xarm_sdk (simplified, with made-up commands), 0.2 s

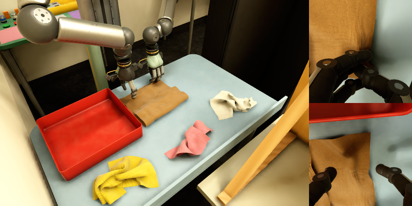R 288 -99 49, 0 0 -100, -100 0 0, 58, tips 0 -45 145, 23 102 129, 0 31 147, -23 103 129. L 273 71 29, 9 0 -100, -100 -1 -9, 0, tips 0 -1 140, 23 6 142, 0 -10 149, -23 6 142. Base. Camera 974 -440 714, -58 41 -70, 60 80 -2
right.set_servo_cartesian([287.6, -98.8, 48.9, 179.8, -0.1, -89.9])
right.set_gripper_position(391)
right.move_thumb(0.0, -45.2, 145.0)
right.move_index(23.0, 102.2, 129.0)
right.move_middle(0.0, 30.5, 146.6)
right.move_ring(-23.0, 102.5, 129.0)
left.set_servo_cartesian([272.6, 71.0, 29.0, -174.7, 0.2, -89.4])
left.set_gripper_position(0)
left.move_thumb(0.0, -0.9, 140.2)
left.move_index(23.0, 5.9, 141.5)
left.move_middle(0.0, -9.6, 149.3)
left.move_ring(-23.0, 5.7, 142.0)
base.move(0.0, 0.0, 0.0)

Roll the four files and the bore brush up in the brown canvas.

right.set_servo_cartesian([289.7, -99.0, 47.2, 179.9, 0.0, -89.9])
right.set_gripper_position(308)
right.move_thumb(0.0, -35.7, 144.9)
right.move_index(23.0, 102.3, 128.9)
right.move_middle(0.0, 25.9, 146.6)
right.move_ring(-23.0, 102.6, 128.9)
left.set_servo_cartesian([272.3, 70.8, 27.8, -175.1, 0.2, -89.4])
left.set_gripper_position(2)
left.move_thumb(0.0, -10.8, 134.2)
left.move_index(23.0, 6.7, 141.1)
left.move_middle(0.0, 9.2, 141.4)
left.move_ring(-23.0, 6.7, 141.4)
